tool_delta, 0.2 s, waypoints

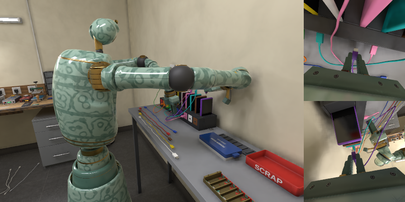R 287 191 878, -33 39 86, -93 -1 -36, 11. L 125 356 987, 19 98 8, 36 0 -93, 15. Base. Camera 406, -1 26 96, 100 4 0

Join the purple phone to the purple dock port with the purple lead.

R500500500500500500489 L500500499500500500485 B500500500
